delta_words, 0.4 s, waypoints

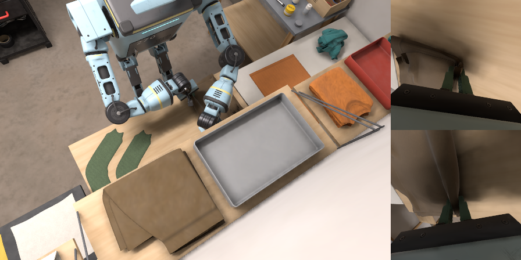R 104 1209 653, 31 93 19, -79 37 -49, 15. L 221 1208 468, 30 93 20, -79 36 -50, 12. Base. Camera 1988, 10 93 35, 99 -10 0

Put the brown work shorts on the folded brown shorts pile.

R right 15 up 58 away 15 tipnear 4 tipleft 6 close 7 L right 14 up 58 away 12 tipnear 4 tipleft 6 close 6 B500500500
